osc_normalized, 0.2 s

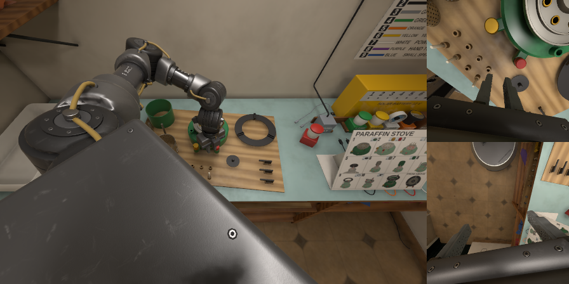R 375 -274 444, 0 0 -100, 48 88 0, 110. L 387 332 140, 1 0 -100, 97 -23 1, 22. Base. Head 43 56. Camera 102 49 780, 41 39 -83, 69 -73 0

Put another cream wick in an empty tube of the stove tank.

[0.000, 0.000, 0.000, 0.000, 0.000, 0.000, -1.00, -0.230, -0.176, -0.081, -0.003, 0.002, 0.053, 0.60, 0.000, 0.000, 0.000, 0.000, 0.000]
